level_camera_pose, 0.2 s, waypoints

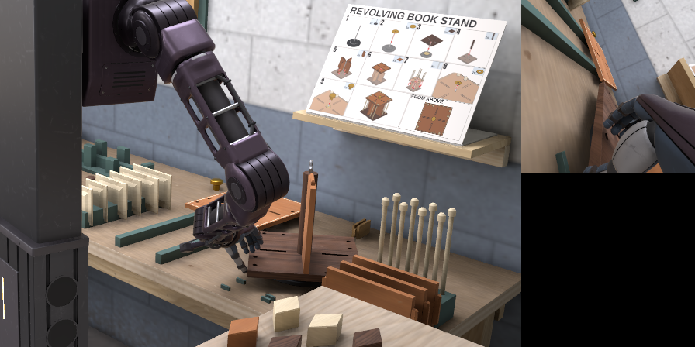R 9 644 1591, 44 86 26, 10 -33 94, 50, tips 13 8 104, 17 70 105, 3 70 105, -11 71 102, -23 73 92. Base. Camera 696, 2 27 96, 100 -6 0
R502661648544586526510467594050t500500500i500500500m500500500r500500500l500500500 B500500500

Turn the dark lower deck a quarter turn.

R510661640536589529514464592050t498499500
